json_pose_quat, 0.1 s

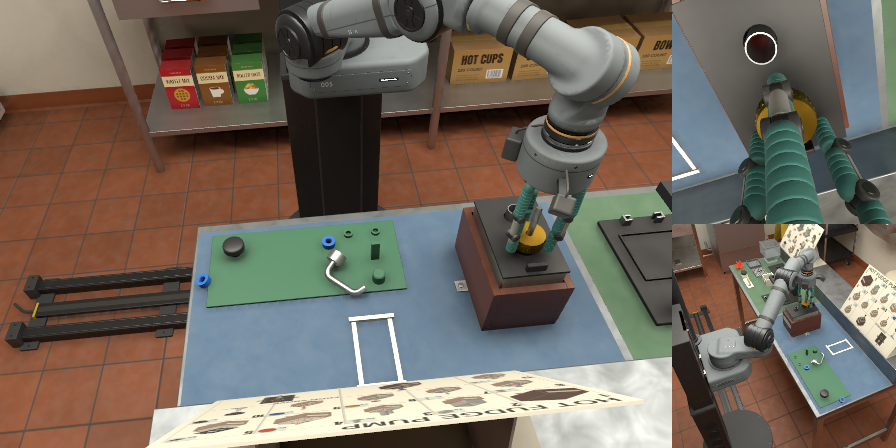R 590 262 947, 0 0 -100, -43 90 0, 51. Base. Camera 1081 -63 1571, -66 3 -75, 8 100 -3
{"arm": {"position": [0.590, 0.262, 0.947], "rotation": [0.000, 0.218, -0.976, -0.001], "gripper": 0.051}, "base": [0.000, 0.000, 0.000]}

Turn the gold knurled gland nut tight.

{"arm": {"rotation": [0.003, 0.213, -0.977, -0.002], "gripper": 0.046}}
